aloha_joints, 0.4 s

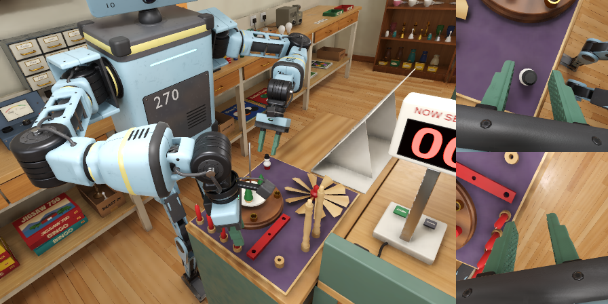R joints 97 37 -92 82 90 -79 2, 547 -208 174, 10 10 -99, 68 -73 -1, 35. L joints 73 61 -88 130 72 -54 -8, 330 150 93, 11 -49 -87, -97 -23 0, 41. Torso joints 516. Base. Camera 846 -459 665, -63 52 -58, 69 71 -10
[1.282, 1.061, -1.531, 2.272, 1.264, -0.934, -0.137, 0.37, 1.695, 0.643, -1.604, 1.438, 1.566, -1.385, 0.043, 0.31, 0.516, 0.000, 0.000, 0.000]

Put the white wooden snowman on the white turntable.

[1.191, 1.029, -1.569, 2.198, 1.173, -0.861, -0.163, 0.37, 1.695, 0.643, -1.604, 1.438, 1.565, -1.384, 0.043, 0.31, 0.516, 0.000, 0.000, 0.000]
